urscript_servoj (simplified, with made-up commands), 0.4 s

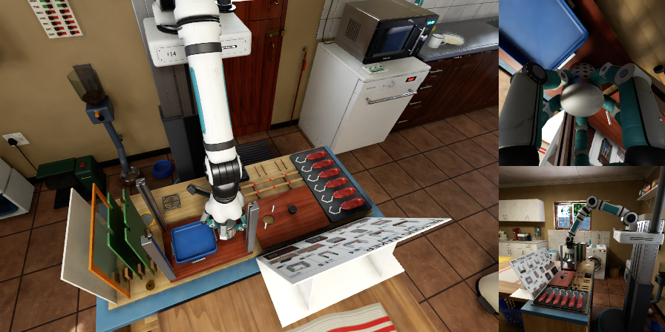R joints 2 60 91 -1 29 -87, 614 -21 106, 0 -1 -100, 9 100 -1, 50, tips 0 -33 146, 32 -10 145, 20 27 146, -20 27 146, -31 -10 145. Torso joints 987. Base. Camera 940 -98 757, -60 25 -76, 35 94 4
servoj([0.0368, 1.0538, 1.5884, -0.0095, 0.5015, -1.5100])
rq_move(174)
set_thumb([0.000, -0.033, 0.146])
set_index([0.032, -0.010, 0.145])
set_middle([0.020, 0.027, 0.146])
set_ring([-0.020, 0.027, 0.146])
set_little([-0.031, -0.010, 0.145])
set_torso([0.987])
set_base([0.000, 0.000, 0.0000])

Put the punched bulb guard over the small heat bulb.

servoj([0.0366, 1.0523, 1.5899, -0.0110, 0.5026, -1.5081])
rq_move(165)
set_thumb([0.000, -0.035, 0.146])
set_index([0.034, -0.011, 0.146])
set_middle([0.022, 0.029, 0.146])
set_ring([-0.022, 0.029, 0.146])
set_little([-0.033, -0.011, 0.146])
